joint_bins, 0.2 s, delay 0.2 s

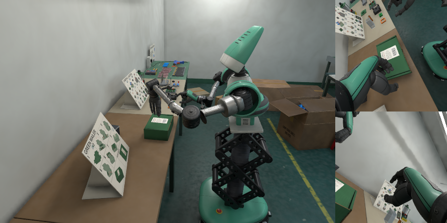R joints 52 71 -93 144 -57 -87 97, 431 -191 198, 88 -15 -44, 46 5 89, 24, tips 15 20 125, 15 74 125, 6 43 74, -10 40 66, -22 39 59. L joints 79 29 -57 80 85 -96 -30, 525 103 202, -14 26 -95, -18 94 29, 40, tips 15 -19 124, 21 -74 126, 4 -74 125, -13 -75 121, -28 -77 109. Torso joints 257. Base. Camera 229 1404 824, 16 -90 -41, -98 -18 0

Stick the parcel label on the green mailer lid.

done
